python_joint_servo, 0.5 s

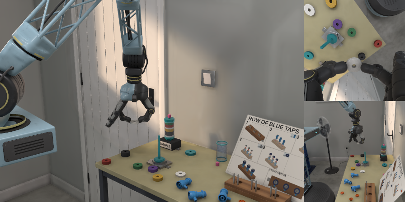R joints 30 41 49 120 -45 34 -93, 620 119 921, 5 12 -99, -78 62 3, 29, tips 0 -28 158, 30 105 172, 0 24 160, -30 105 172. Torso joints 523. Camera -224 -1079 1387, 60 76 -25, 78 -62 -2
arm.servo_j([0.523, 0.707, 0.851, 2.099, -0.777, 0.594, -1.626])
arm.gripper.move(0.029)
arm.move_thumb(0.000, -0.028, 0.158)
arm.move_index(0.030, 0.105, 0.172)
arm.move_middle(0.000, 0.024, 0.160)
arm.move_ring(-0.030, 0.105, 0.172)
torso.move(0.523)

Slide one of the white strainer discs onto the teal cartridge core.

arm.servo_j([0.511, 0.705, 0.748, 2.015, -0.726, 0.591, -1.380])
arm.gripper.move(0.015)
arm.move_thumb(0.000, -0.026, 0.157)
arm.move_index(0.030, 0.111, 0.167)
arm.move_middle(0.000, 0.020, 0.159)
arm.move_ring(-0.030, 0.111, 0.168)
